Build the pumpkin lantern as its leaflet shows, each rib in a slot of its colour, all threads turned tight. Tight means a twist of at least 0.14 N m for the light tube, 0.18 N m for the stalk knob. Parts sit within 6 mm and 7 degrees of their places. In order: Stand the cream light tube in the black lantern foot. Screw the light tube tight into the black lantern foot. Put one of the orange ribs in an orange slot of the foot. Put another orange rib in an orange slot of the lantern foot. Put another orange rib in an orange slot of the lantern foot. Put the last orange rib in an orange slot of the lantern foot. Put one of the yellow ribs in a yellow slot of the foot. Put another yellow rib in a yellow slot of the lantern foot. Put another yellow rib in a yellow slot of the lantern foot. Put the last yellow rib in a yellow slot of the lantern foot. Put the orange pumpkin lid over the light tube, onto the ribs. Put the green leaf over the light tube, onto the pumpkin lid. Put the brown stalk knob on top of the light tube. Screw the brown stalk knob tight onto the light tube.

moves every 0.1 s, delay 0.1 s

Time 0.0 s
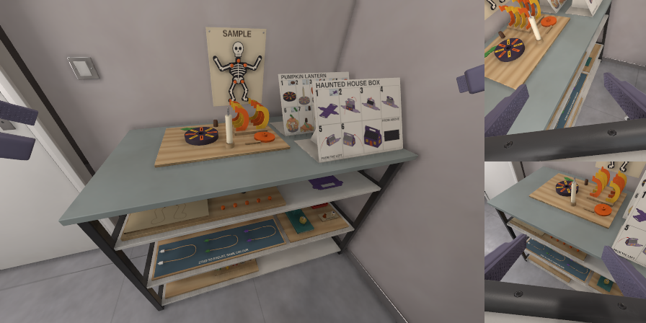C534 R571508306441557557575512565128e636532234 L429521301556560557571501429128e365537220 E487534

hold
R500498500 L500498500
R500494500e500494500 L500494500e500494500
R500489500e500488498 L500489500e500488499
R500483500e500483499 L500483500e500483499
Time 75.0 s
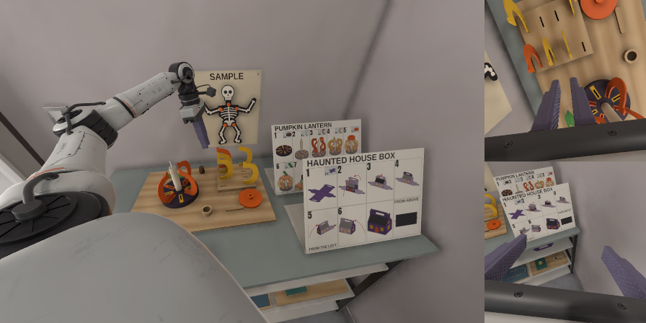C535 R604507205520557580594512468128e574531112 L466585400518598501500501400018e421540338 E547536

L523520536500489495500
L514532519501491496500
L505525508501495497500
L501510503501498499500e495501497
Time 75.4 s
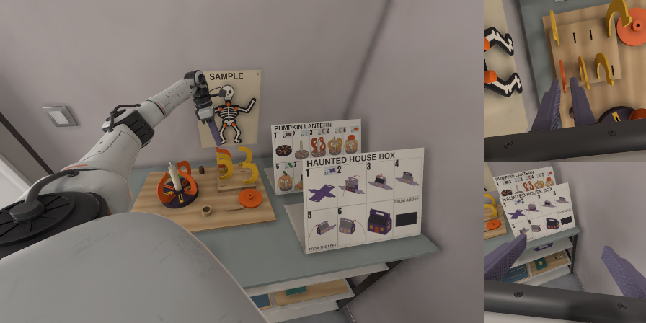C535 R604507205520557580594512468128e574531112 L475594412525597503514499401018e430543342 E547536

L500501501e496497498
L500499500
hold
L500502500
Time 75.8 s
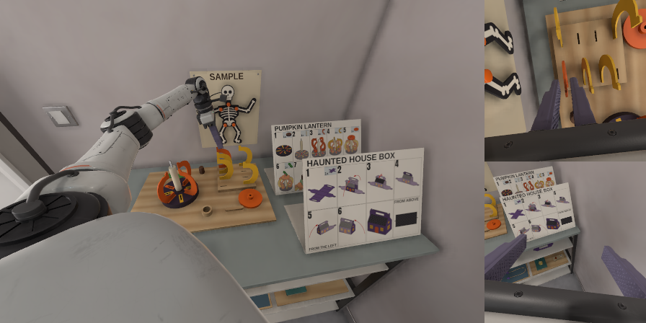C535 R604507205520557580594512468128e574531112 L475595412525597504515500401018e429542342 E547536

L504517501
L509533501
L509535502
L507527501
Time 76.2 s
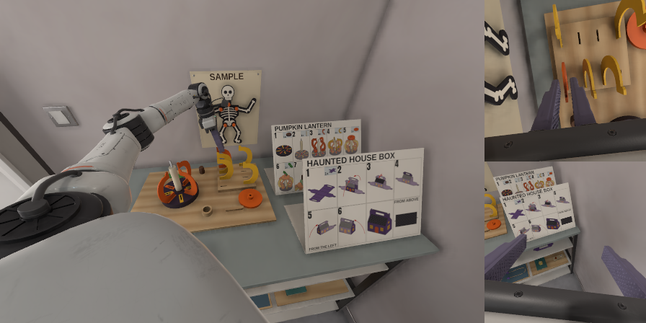C535 R604507205520557580594512468128e574531112 L477604413525597504515500401018e431546342 E547536

L504515500
hold
hold
L500500500500500499482
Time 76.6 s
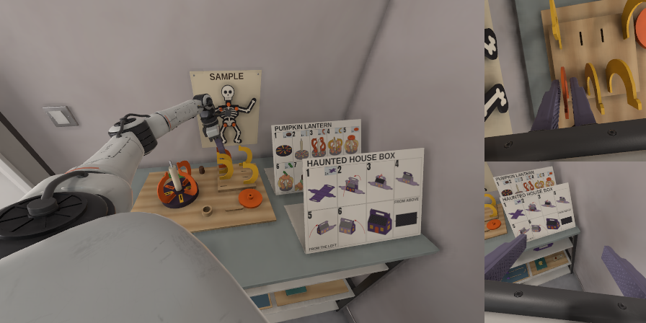C535 R604507205520557580594512468128e574531112 L479610413525597504515500401018e431547342 E547536

hold
hold
hold
hold
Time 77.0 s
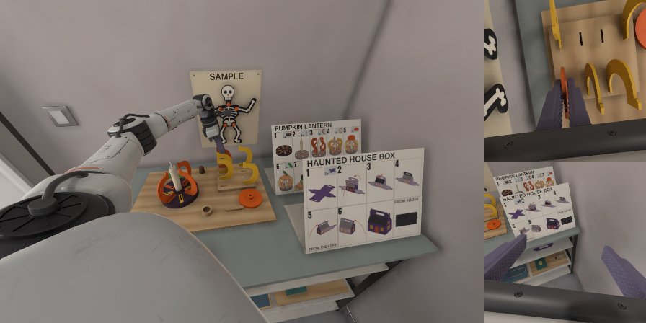C535 R604507205520557580594512468128e574531112 L479610413526596504515500401004e431547342 E547536

L500500500
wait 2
L500475500
L499450499500499501500
L492442495499494502500
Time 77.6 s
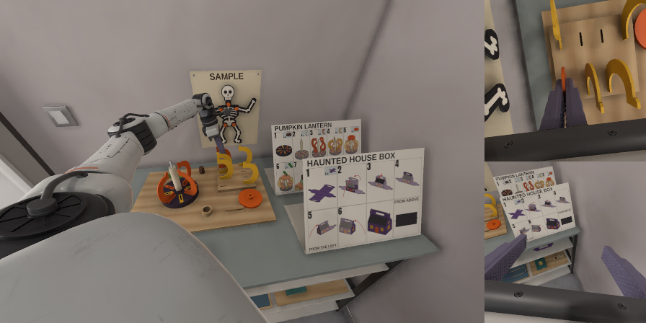C536 R604507205520557580594512468128e574531112 L479603413526596504515500401004e431544342 E547536

L484448489497487502500
L469460482495476503500
L458471475493467505500
L453475471493462505500
